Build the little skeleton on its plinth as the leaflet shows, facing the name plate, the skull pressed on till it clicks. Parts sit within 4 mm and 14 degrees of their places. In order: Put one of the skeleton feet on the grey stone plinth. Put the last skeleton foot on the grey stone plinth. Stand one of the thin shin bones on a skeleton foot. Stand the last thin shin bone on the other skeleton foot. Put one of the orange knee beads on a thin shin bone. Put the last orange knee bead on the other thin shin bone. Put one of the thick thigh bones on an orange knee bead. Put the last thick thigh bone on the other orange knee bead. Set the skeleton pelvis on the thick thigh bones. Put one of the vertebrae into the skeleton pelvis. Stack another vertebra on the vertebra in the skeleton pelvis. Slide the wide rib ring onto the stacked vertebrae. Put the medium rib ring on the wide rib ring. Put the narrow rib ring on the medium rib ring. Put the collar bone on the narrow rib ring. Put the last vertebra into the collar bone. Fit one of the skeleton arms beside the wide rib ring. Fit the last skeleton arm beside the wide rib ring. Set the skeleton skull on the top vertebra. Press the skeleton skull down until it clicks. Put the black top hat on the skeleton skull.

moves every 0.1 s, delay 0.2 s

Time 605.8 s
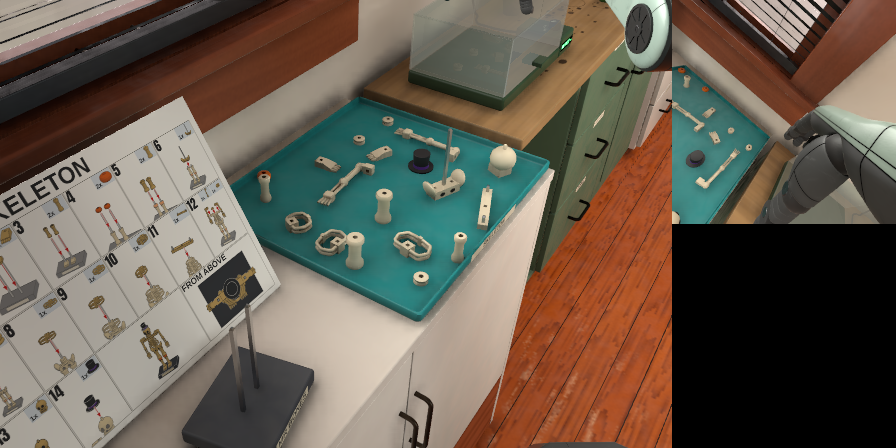C538 R563604534500600500413500549115t519487648i527625649m505626650r484626645e601579445

hold
Rm500498500
Ri497500500m500477498r500488501
Ri495500500m501448482r500451492
Ri493500499m502435455r502430465
Rm502452449r503439437
Rm502479463r504471444
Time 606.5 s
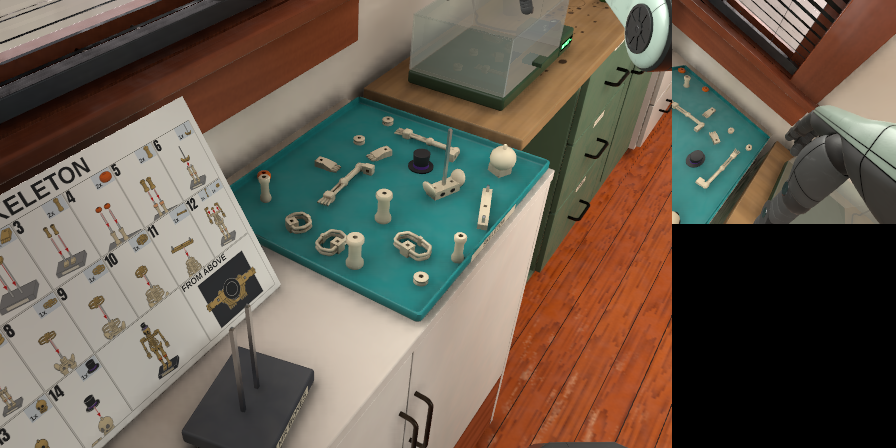C538 R563604534500600500413500549093t519487648i522624649m506574631r483578637e601579445

Rm501495485
Rm501498492r500500491
Ri499500500m500499494
R499497497501499499500t500503501i500497500
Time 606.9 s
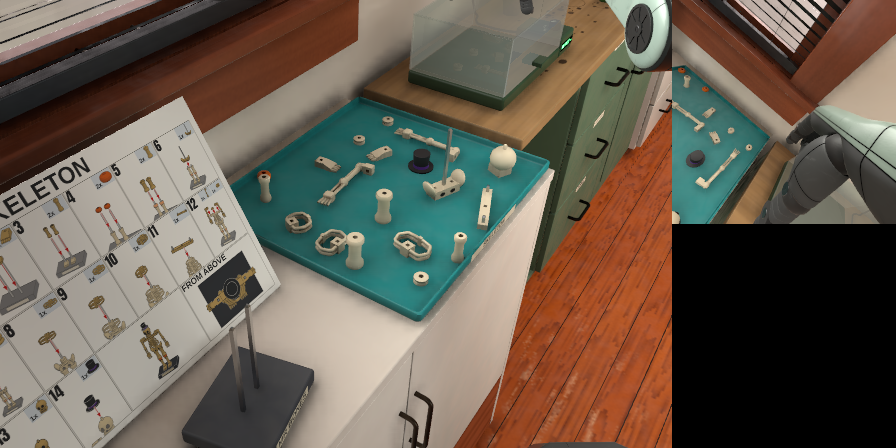C538 R563604534500600500413500549081t520487647i520621650m508553594r487549581e601579445

R499493493502497498500t500507501i500494500
R497491484504495497500t500510501i500491500
R495491475506493495500t500511501i500491500
R494493466507490493500t500510500i500490500
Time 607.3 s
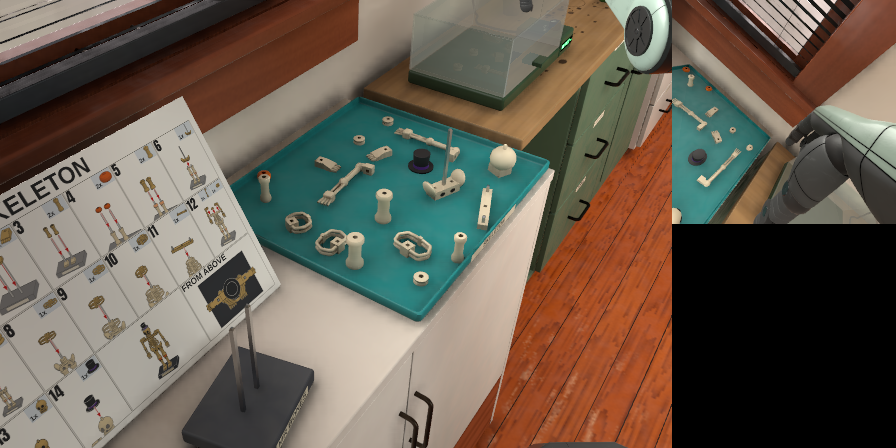C538 R562601531503600504411501546070t520494649i520614650m508552590r487549580e600581443

R493495459508488492500t500511500i500489500
R492498455509488492500t500510500i500489500
R492499454509487492500t500510500i500489500
R492501454509487491500t500510500i500489500
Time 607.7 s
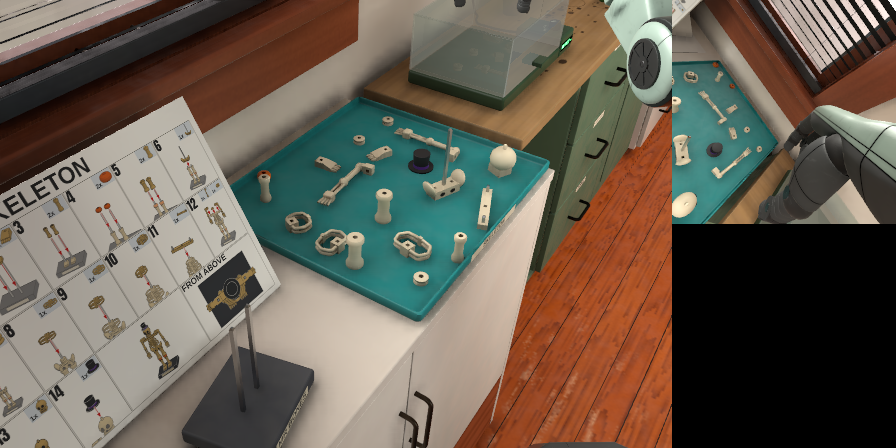C538 R560599514512598518405506531050t520507649i520601650m508552589r487549580e599586429

R492502454509487491500t500509500i500489500
R493503455509487491500t500509500i500489500
R493503456509488492500t500510500i500495500
R493503460507489493500t500510500i500494500
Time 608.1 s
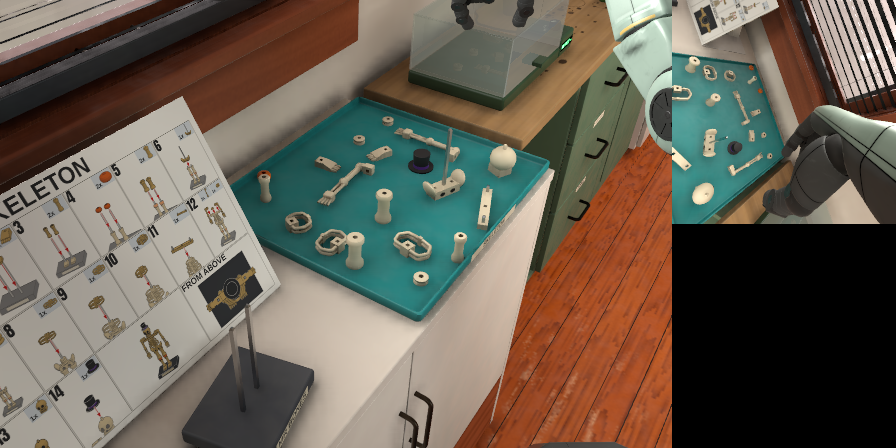C538 R557599495519591536402516513033t520518649i520587650m508552589r487549580e601591410

R495502466506490494500t500510500
R497502475505493495500t501511498i502484497m500501499r500500498
R497501484503496497500t500500499i500498500m500501500r500500499
R498501491501497498500t500501500
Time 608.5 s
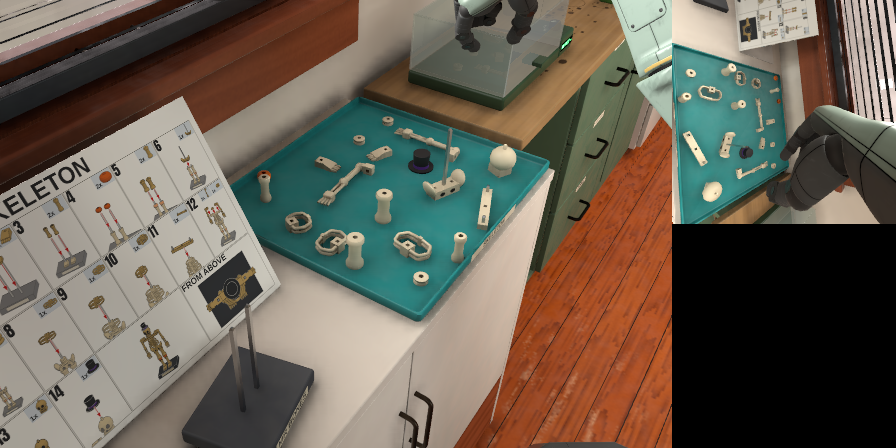C538 R555599480522584549403524501017t520530649i520580650m508552589r487549580e607592396

Rt499499501m500500501r500500501
hold
hold
hold
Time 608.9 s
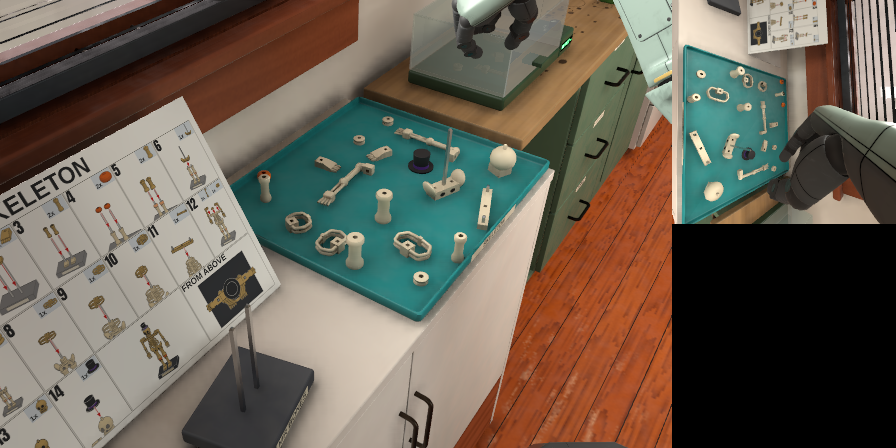C538 R555600478522583551404526499017t520531649i520580650m508553590r487549580e608592395

R498504501501502501500
R495509502502505501500
R491514505503507500500
R488518509504510500500
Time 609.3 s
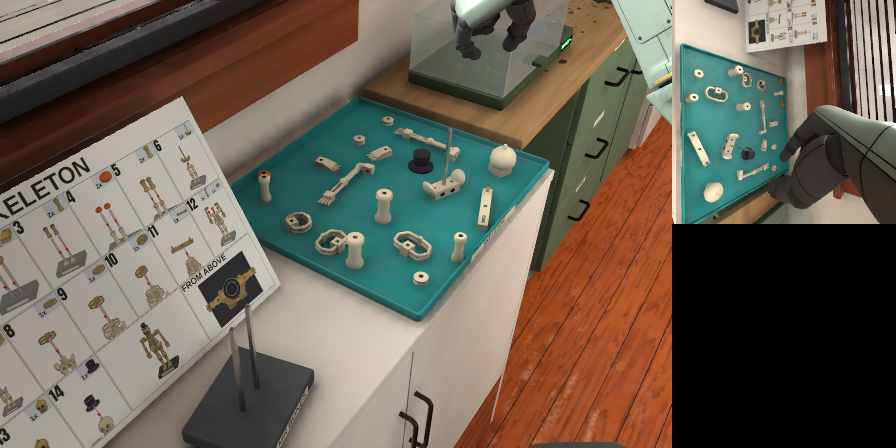C538 R554602478523583551403525503016t519531649i520580650m508553590r487549580e609591394

R485522513505512501500
R483525515506514501500
R482526517507515501500
R482526518507515502500
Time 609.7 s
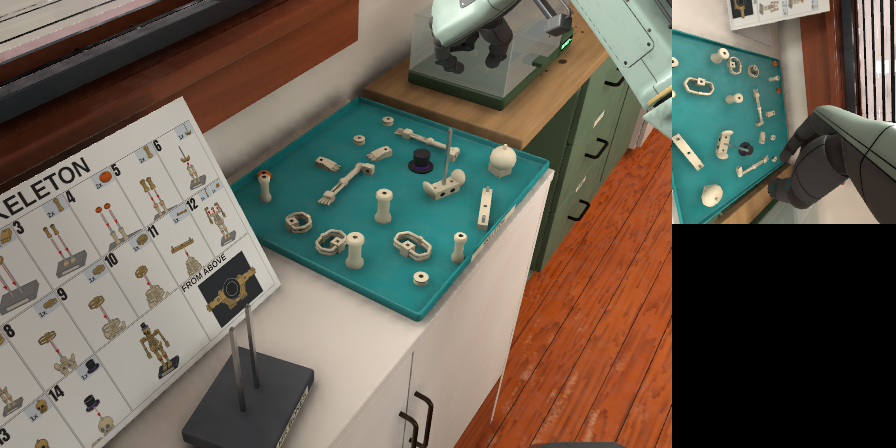C538 R548611484533580551406525522016t519531649i520581650m508553590r487549580e610591394

R482527519507516502500
R482527520507516501500
R481526520507515501500
R481526520507515502500
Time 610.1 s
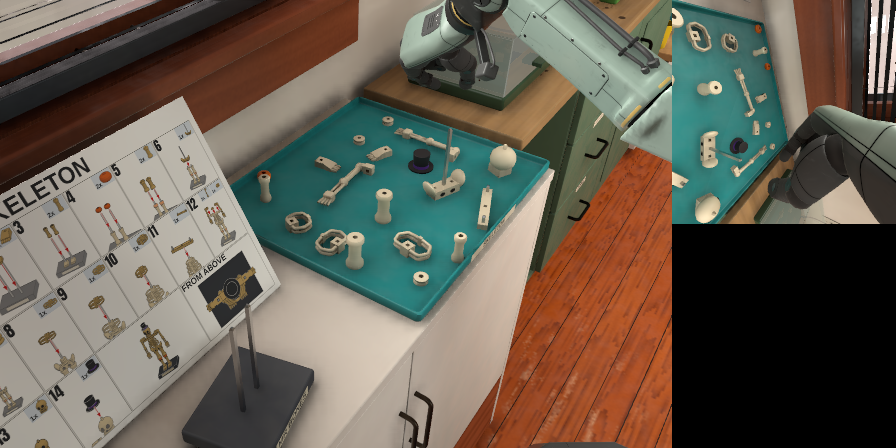C538 R541623492544575549414520547016t519531649i520581650m508553590r487549580e605592398

R482527520507515502500
R483527519507516501500
R483526519507516501500
R483525519506515502500
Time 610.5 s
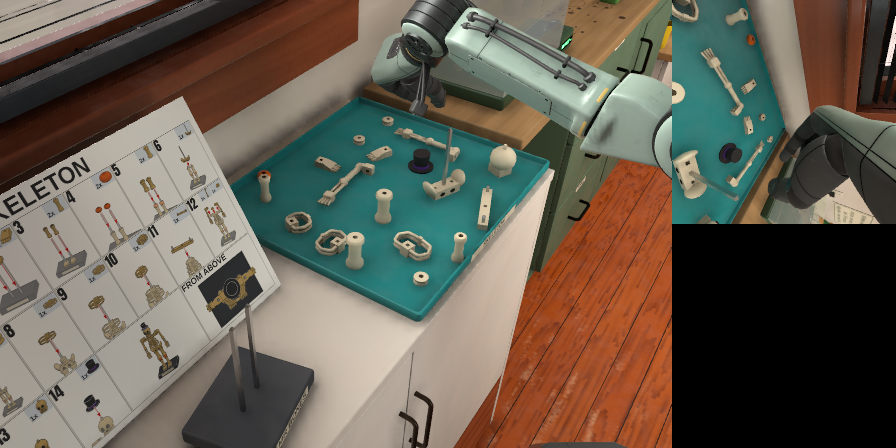C538 R533635500555571544428513568016t519531649i520581650m508553590r487549580e595590406

R484524518506513502500
R486523516506512501500
R488521514505512501500
R490519512504510501500
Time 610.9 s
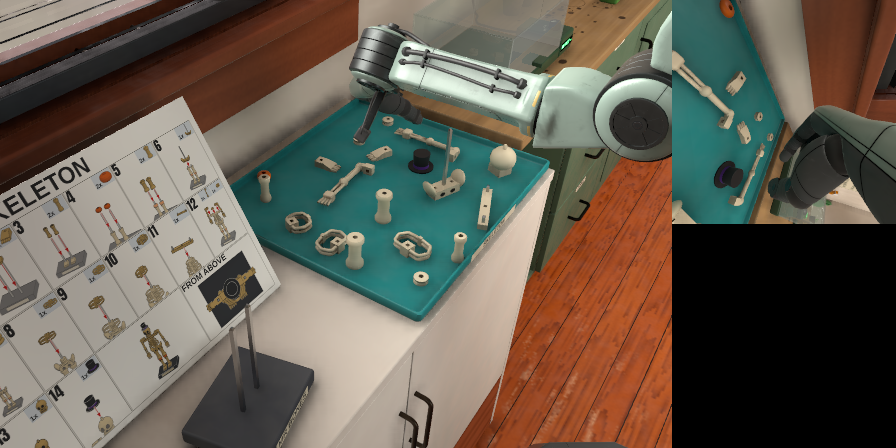C538 R527645508563568538444505583016t519531649i520581650m508553590r487549580e580586415

R492515509503508501500
R495511505502506501500
R497506503502503501500
hold
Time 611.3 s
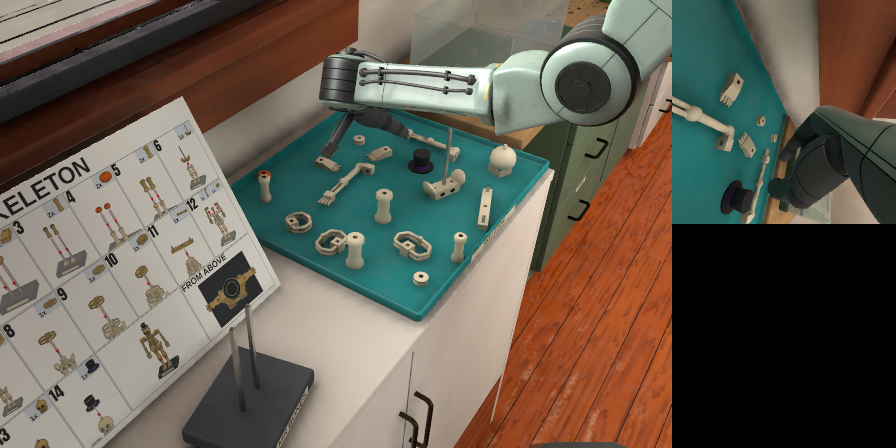C538 R523652512567567532456501590016t519531649i520581650m508553590r487549580e568581422

hold
hold
R501501500
R500505500e501505500
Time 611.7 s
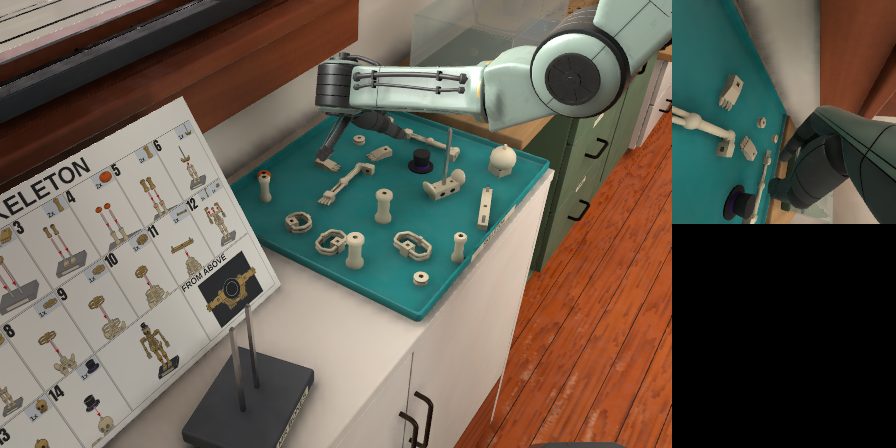C538 R523653512567567533456499590016t519531649i520581650m508553590r487549580e568580423

R500512500e500513500
R500517500e500518500
R500515500e501517500
R500509500e500510500
